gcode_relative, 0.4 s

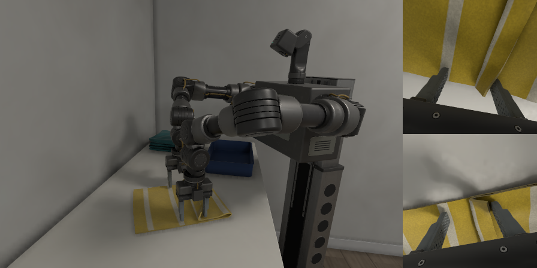R 508 -83 24, 0 0 -100, -100 -1 0, 70. L 516 151 25, 0 0 -100, -100 -1 0, 70. Base. Camera 724 817 503, -31 -91 -27, -95 31 3

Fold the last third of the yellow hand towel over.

T1 G91 G1 X29.7 Y0.3 Z0.4
T2 G91 G1 X27.9 Y-0.3 Z-0.1
